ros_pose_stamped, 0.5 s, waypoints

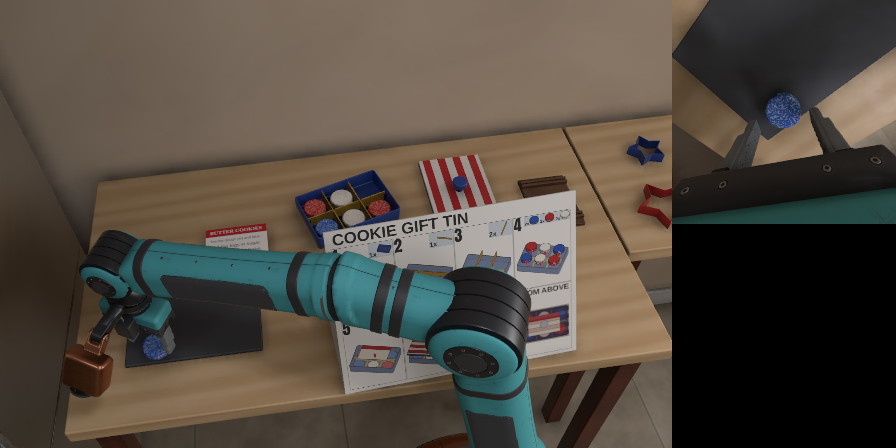R 242 646 48, 0 0 -100, -33 -94 0, 64. Base. Camera -372 266 1088, 65 4 -76, 2 -100 -3
pose: {position: {x: 0.2420, y: 0.6465, z: 0.0481}, orientation: {x: -0.986, y: 0.166, z: 0.000, w: 0.000}}
gripper: {position: 0.0638}
base: {forward: 0.0000, left: 0.0000, turn_left: 0.000}

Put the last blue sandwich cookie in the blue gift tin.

pose: {position: {x: 0.2417, y: 0.6466, z: 0.0345}, orientation: {x: -0.986, y: 0.166, z: 0.000, w: 0.001}}
base: {forward: -0.0001, left: 0.0000, turn_left: 0.000}
